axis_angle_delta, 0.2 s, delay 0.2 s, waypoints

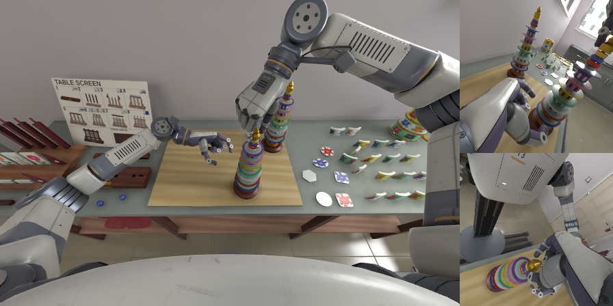R 402 -66 324, -1 0 -100, -68 74 1, 17, tips 15 24 124, 15 70 125, 6 44 74, -10 40 66, -21 39 59. L 450 24 159, -61 -61 -50, -71 71 0, 41, tips 15 -9 117, 15 -86 118, 7 -43 74, -10 -40 66, -21 -39 59. Base. Head 0 52. Camera 125 0 599, 62 0 -79, 0 -100 0

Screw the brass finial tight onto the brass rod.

right position: 0.0 0.1 0.0; rotation: 0.00 0.00 1.00 27.5; gripper: 1.7; thumb: 0.1 0.0 0.0; index: 0.0 -0.2 0.0; middle: 0.0 0.0 0.0; ring: 0.0 0.0 0.0; little: 0.0 0.0 0.0
left position: 0.0 0.1 0.0; rotation: 0.23 -0.39 0.89 0.2; gripper: 4.0; thumb: 0.0 0.1 0.1; index: 0.0 0.0 0.0; middle: 0.0 0.0 -0.1; ring: 0.0 -0.1 -0.1; little: 0.0 0.0 0.0
base: 0.0 0.0 0.0
head: 0.1 0.0
